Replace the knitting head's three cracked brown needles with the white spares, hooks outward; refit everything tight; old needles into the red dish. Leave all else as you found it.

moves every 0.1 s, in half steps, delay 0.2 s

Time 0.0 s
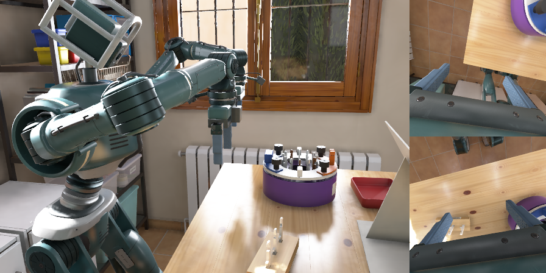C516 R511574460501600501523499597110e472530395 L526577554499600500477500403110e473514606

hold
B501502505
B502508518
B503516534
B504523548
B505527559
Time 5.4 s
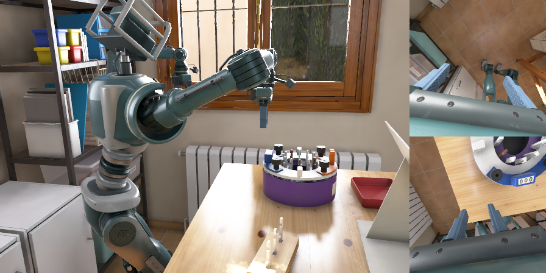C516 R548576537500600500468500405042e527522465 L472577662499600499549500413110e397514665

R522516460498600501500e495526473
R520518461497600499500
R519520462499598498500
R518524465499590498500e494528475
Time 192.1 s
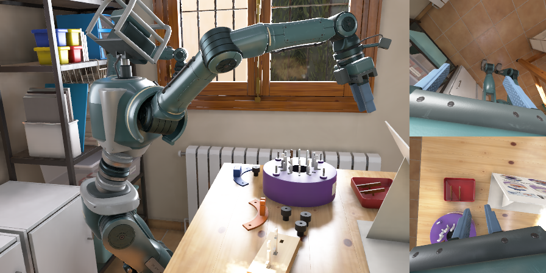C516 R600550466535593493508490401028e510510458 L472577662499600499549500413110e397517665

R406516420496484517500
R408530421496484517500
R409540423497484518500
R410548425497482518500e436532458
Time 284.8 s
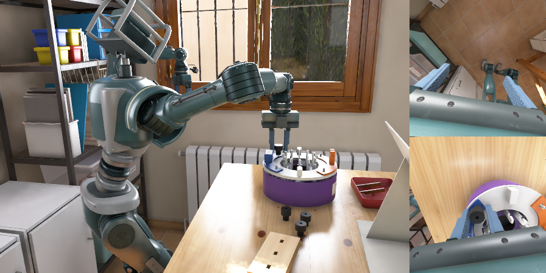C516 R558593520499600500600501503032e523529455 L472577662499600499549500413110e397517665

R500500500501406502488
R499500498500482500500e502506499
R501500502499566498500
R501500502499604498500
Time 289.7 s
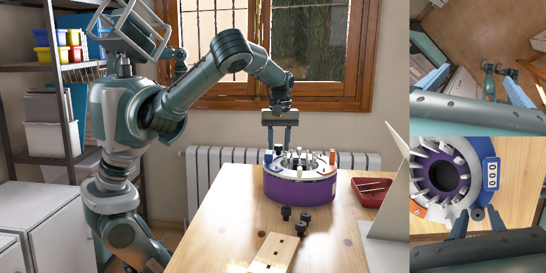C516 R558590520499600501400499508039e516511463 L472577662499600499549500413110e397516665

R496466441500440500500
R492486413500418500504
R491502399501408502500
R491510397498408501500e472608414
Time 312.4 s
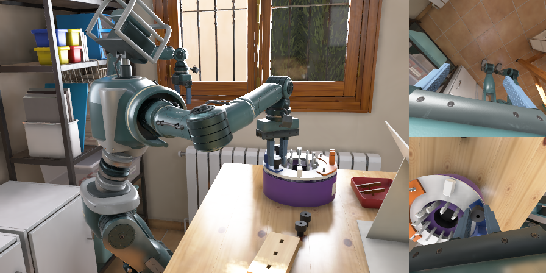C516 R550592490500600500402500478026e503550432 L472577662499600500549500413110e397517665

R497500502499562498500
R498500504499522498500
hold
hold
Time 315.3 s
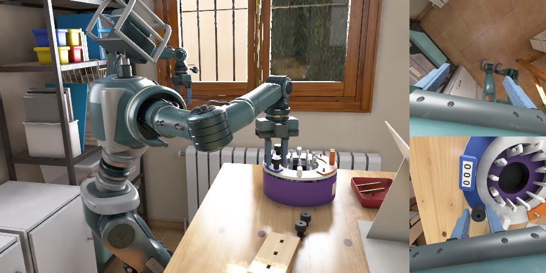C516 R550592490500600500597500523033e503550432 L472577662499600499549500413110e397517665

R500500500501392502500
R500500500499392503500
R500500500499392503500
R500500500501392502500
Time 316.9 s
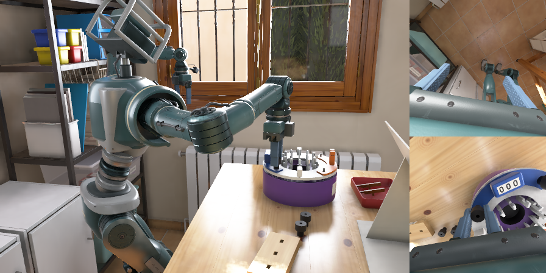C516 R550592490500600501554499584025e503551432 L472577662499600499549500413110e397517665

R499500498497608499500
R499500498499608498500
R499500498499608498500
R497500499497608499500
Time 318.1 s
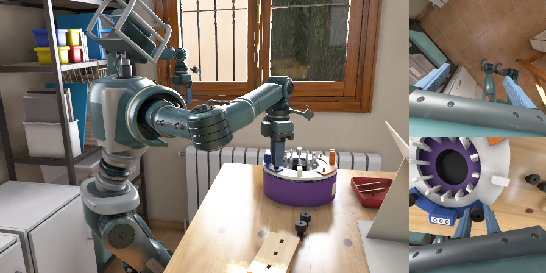C516 R550592490500600501509501400025e503550432 L472577662499600499549500413110e397517665

R496500500497608499500e502506499
R496500500497608499500
R497500502497608499500
R497500502499608498500
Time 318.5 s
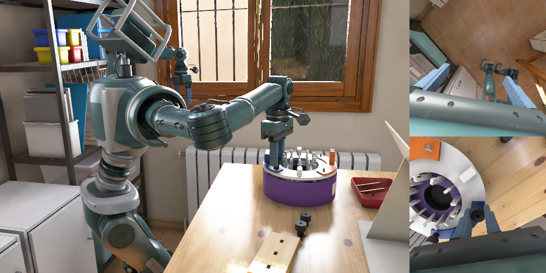C516 R550592490500600501433500426025e502549432 L472577662499600500549500413110e397517665

R497500502499608498500
R497500502499608498500
R497500502499602498500
R497500502499564498500
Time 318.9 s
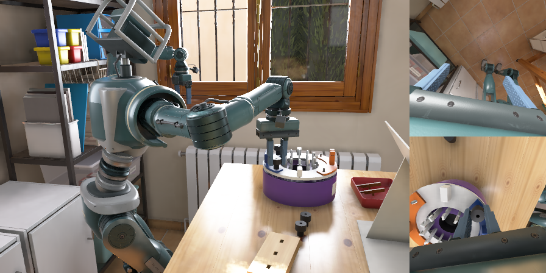C516 R550592490500600500400500499025e502549432 L472577662499600500549500413110e397517665

hold
hold
hold
R500500500500500500500
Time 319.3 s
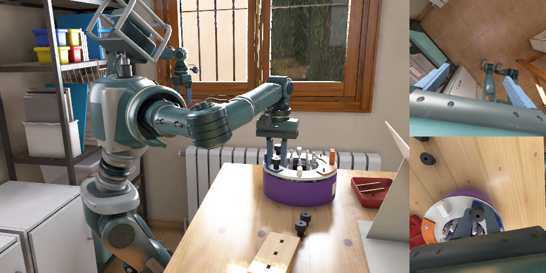C516 R550592490500600500407500537025e502548432 L472577662499600500549500413110e397517665

hold
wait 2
R498500501500452500510
R498500501501406502507
R499498503501392502500
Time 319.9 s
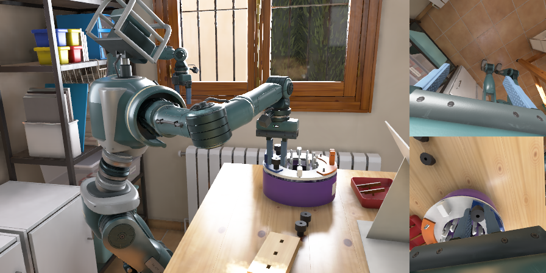C516 R550592490500600500407500537025e502548432 L472577662499600499549500413110e397517665

R501500502501392502500
R500500500499390503500
R500500500499390503500
R500500500501392502500
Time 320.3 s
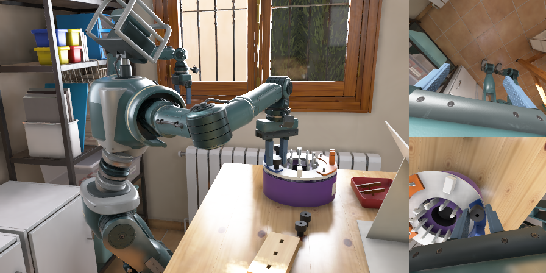C516 R550592490500600500412500453032e502549432 L472577662499600499549500413110e397517665

R500500500501392502500
R500500500501392502500
R500500500501390502500
R500500500501390502500
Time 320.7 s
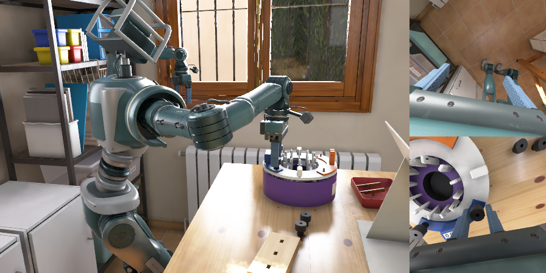C516 R550592490500600500475500403032e503549432 L472577662499600499549500413110e397517665

R500500500501392502500
R500500500501392502500
R500500500501390502500
R500500500499390503500
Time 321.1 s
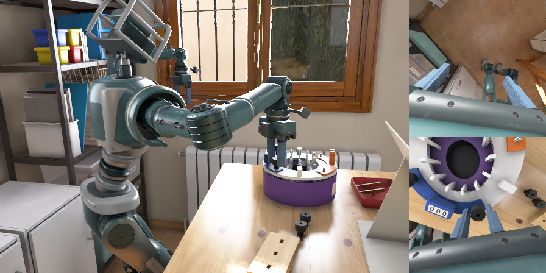C516 R550592490500600500546500411032e502549432 L472577662499600499549500413110e397517665

R500500500499392503500
R500500500501392502500
R500500500501390502500
R500500500501390502500
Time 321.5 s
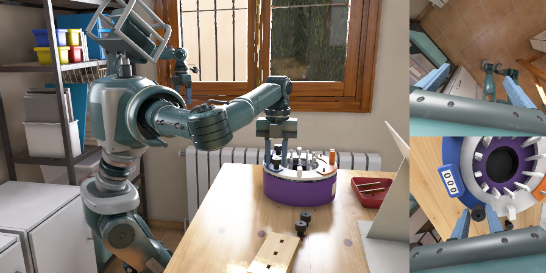C516 R550592490500600500596500474032e503549432 L472577662499600499549500413110e397517665

R500500500499406503488
R500500500500484500500
R500500500500566500500
R497500499500604500500e503506501
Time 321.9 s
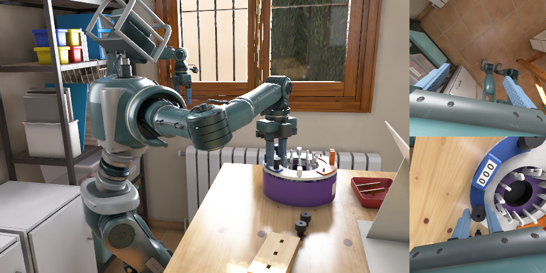C516 R550592490500600500587500550030e502549432 L472577662499600499549500413110e397517665

R497500499499610498500
R497500499499612498492
R497500499499612498500
R497500499498610497500
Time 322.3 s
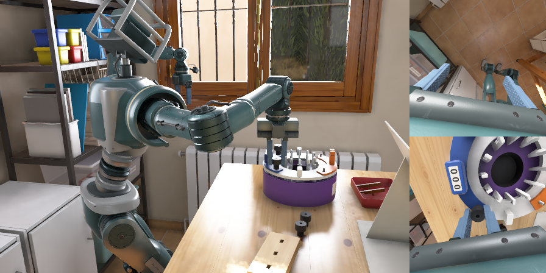C516 R550592490500600500599500489026e503550432 L472577662499600499549500413110e397516665

R497500499498610497500
R497500499498612497500
R497500499498612497500
R497500499496612498500
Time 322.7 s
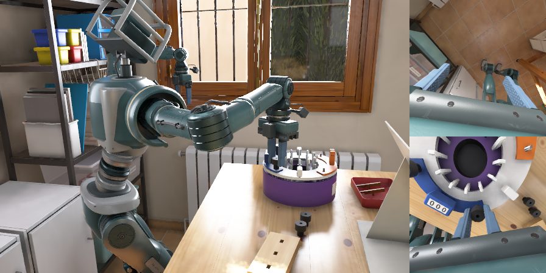C516 R550592490500600501559501419026e503550432 L472577662499600499549500413110e397517665

R496500500496608498500
R496500500496588498500
R496500500497566499500
R496500500497556499500
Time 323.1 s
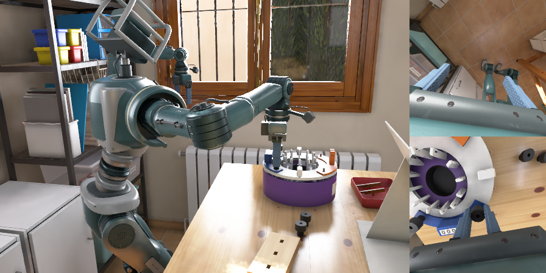C516 R550592490500600501472501404026e502549432 L472577662499600500549500413110e397517665

R496500500497554499500
R497500502498542501500
R497500502498528501500
R497500502498520501500
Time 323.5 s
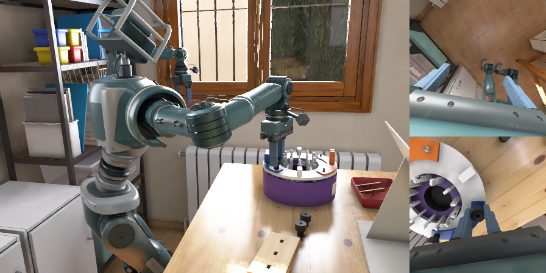C516 R550592490500600500436501423026e502548432 L472577662499600500549500413110e397517665

R500500500500498500500
hold
hold
hold
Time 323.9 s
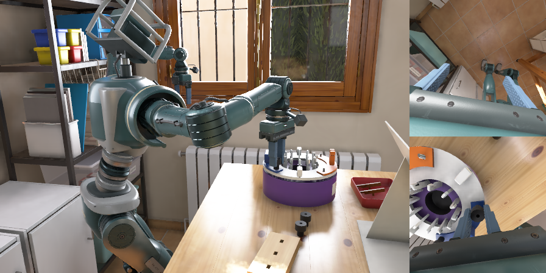C516 R550592490500600500432501427026e502548432 L472577662499600499549500413110e397516665

hold
R499500503500516500500
R498500501500532500500
R498500501500540500500
R501500502500540500500
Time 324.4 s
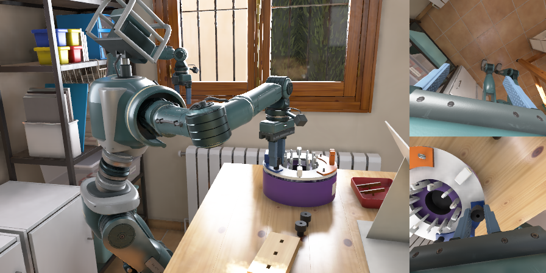C516 R550592490500600500431501428026e502548432 L472577662499600499549500413110e397517665

R501500502500526500500
hold
hold
R500500500500504500513
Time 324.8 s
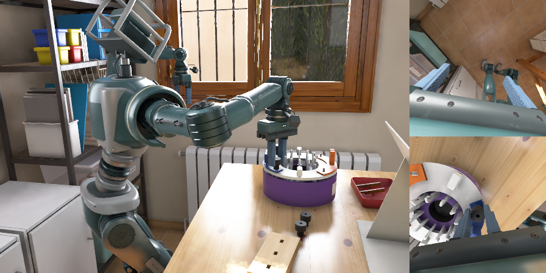C516 R550592490500600500415500447026e502548432 L472577662499600500549500413110e397517665

hold
hold
R500500500
R500496500
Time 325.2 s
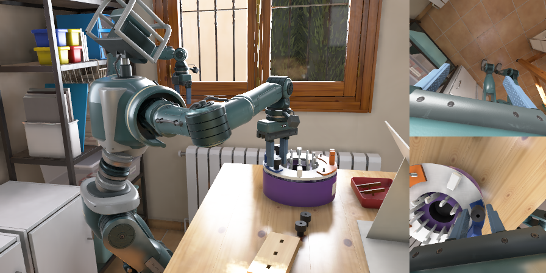C516 R550592490500600501414500449036e502548432 L472577662499600499549500413110e397517665

R500480500
R501462497500498500500
R505458485500482500500
R510464468500462500500
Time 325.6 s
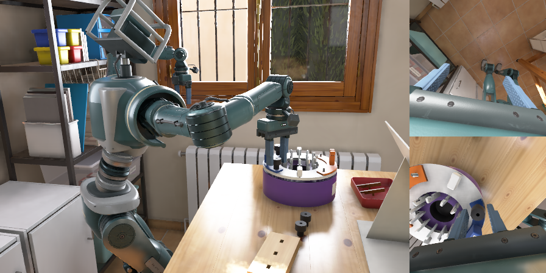C516 R550590490500600501414500450039e502548432 L472577662499600499549500413110e397517665

R519484443500440500500
R523506424499422503504
R527524412499414503500
R528538406501410502500
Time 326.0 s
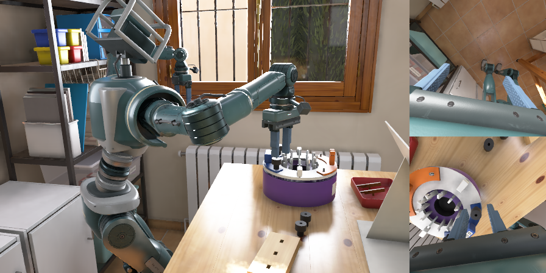C516 R552584483501600501431501428039e499545431 L472577662499600499549500413110e397517665

R528552409501410502500
R525562416500412500500
R521568432500422500500
R513568454500438500500
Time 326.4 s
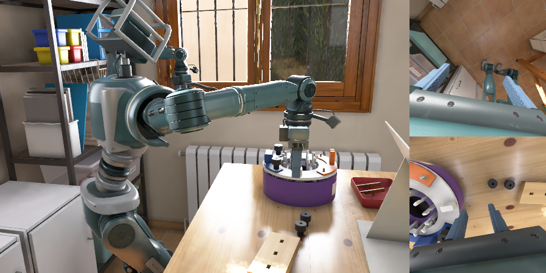C516 R559592463499600501490501401043e491539429 L472577662500600499549500413110e397517665

R508556476500462500500
R504538491
R501520497
hold
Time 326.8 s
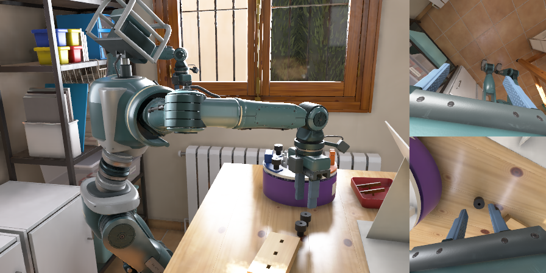C516 R562606452500600500535501406043e491540429 L472577662499600499549500413110e397517665

hold
R501508502500498500493
R503518501
R503530501
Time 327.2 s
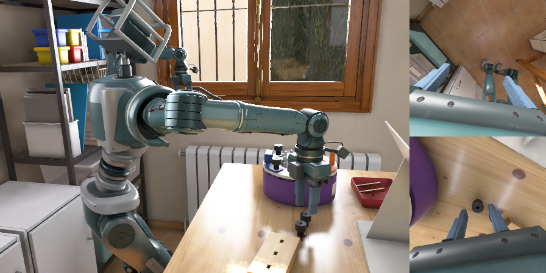C516 R562608451500600500535500406043e491540429 L472577662499600499549500413110e397517665

R500534500
R500528500
R500518500499500498485
hold
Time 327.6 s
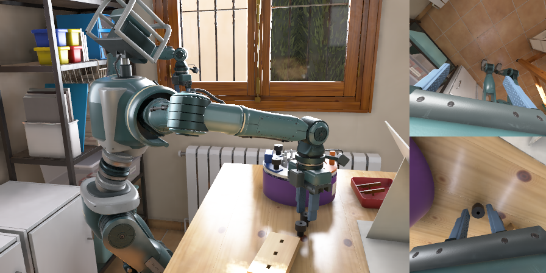C516 R562613451500600500536500407036e492541429 L472577662499600499549500413110e397517665

hold
R500502500
R500498500501498502493
R501482502501486502500
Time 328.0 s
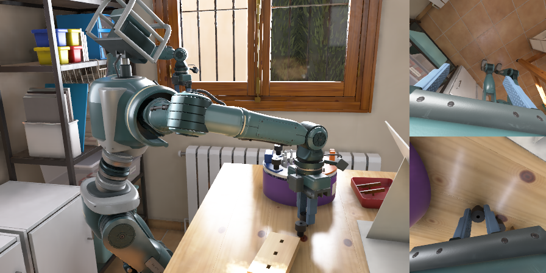C516 R562616451500600500536500407026e493541429 L472577662499600499549500413110e397516665

R504462507500470500504
R510454515500440500500
R515454524501412502500e512522500
R519458530501400502500
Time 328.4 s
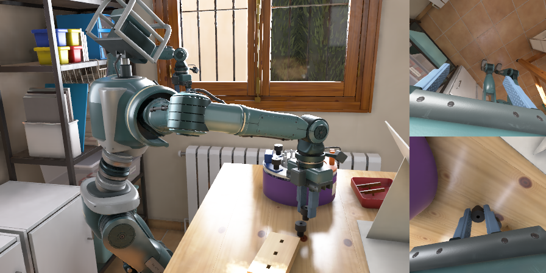C516 R563611452500600500552500415025e492541429 L472577662499600499549500413110e397517665

R520458532501396502500
R519460533499396503500
R521462534501396502500
R522464535501396502500
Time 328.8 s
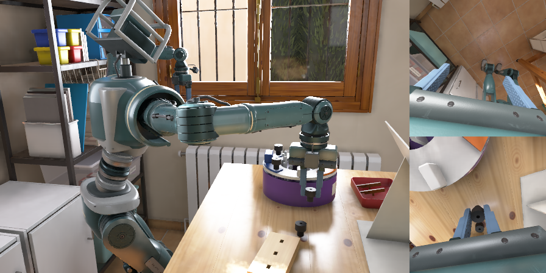C516 R567601459500600500597500475025e496546430 L472577662499600499549500413110e397516665

R522464535501396502500
R522466535501398502500
R522468535501398502500
R524468537501396502500
